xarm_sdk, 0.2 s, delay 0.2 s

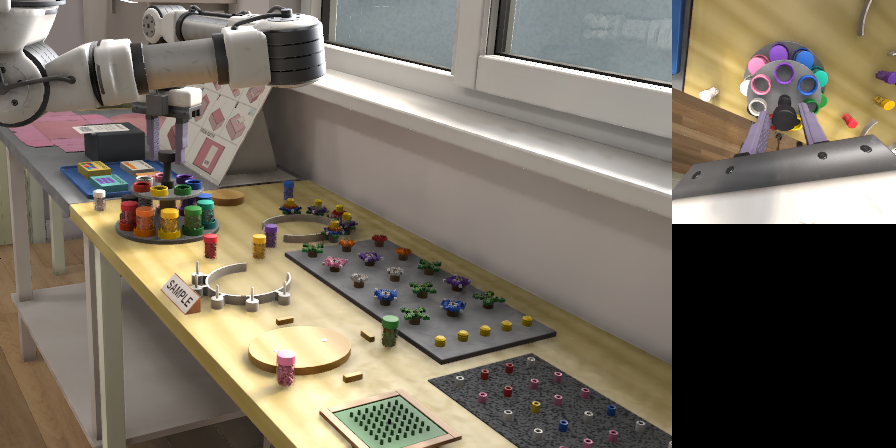R 476 276 134, -1 0 -100, 79 -61 -1, 40. Base. Camera 256 -1178 488, 33 89 -31, 94 -33 5
arm.set_servo_cartesian([476.4, 276.5, 133.9, -179.6, 0.3, 52.4])
arm.set_gripper_position(311)
base.move(0.0, 0.0, 0.0)

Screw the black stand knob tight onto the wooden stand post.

arm.set_servo_cartesian([476.2, 276.4, 133.8, -179.7, 0.3, 52.3])
arm.set_gripper_position(149)
base.move(-0.1, 0.0, 0.0)
